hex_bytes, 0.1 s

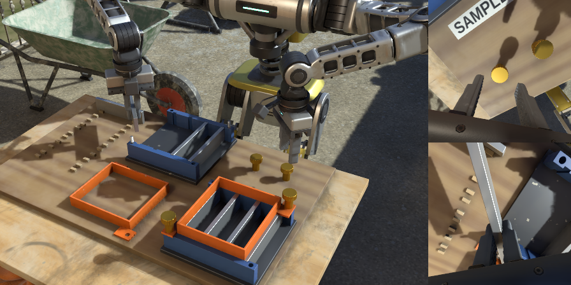R -213 670 1109, -1 100 2, 97 0 24, 10. L 162 684 957, 0 100 0, -26 0 97, 46. Base. Camera 781, -1 57 82, 100 1 0

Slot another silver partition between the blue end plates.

7C385D7D37EF8058DCFFF800800800800800800948800800800
